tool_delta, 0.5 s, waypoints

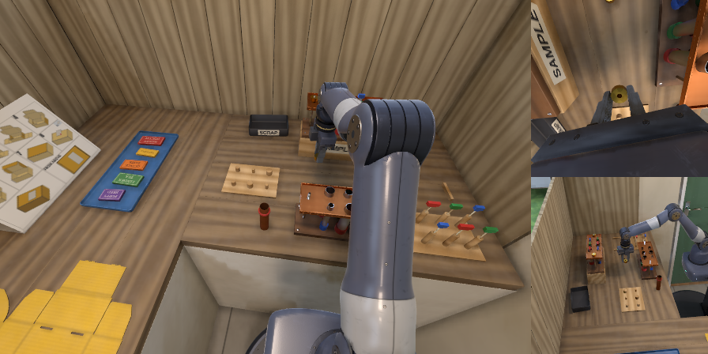R 186 549 591, 0 100 0, 4 0 -100, 28. Base. Camera 702, 0 75 67, 100 0 0

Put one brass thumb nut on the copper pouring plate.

R473571434499500420492 B500500500
